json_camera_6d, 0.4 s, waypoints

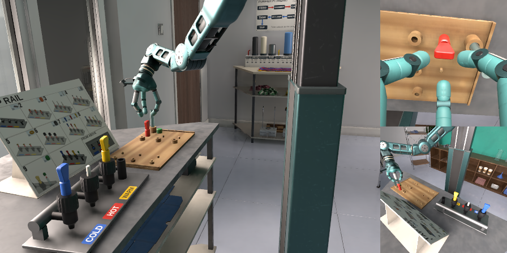R -179 -59 1349, 3 96 29, 68 -23 70, 38, tips 0 -27 152, 24 14 152, -23 14 152. Base. Camera 439, -3 -96 -29
{"arm": {"position": [-0.179, -0.059, 1.349], "rotation": [-0.732, -0.175, 0.659, 0.681, -0.229, 0.696], "gripper": 0.038, "thumb": [0.000, -0.027, 0.152], "index": [0.024, 0.014, 0.152], "middle": [-0.023, 0.014, 0.152]}, "base": [0.000, 0.000, 0.000]}

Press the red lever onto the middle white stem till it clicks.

{"arm": {"position": [-0.179, -0.053, 1.351], "rotation": [-0.732, -0.175, 0.659, 0.681, -0.229, 0.696], "gripper": 0.038, "thumb": [0.000, -0.027, 0.152], "index": [0.024, 0.013, 0.153], "middle": [-0.024, 0.013, 0.152]}, "base": [0.000, 0.000, 0.000]}
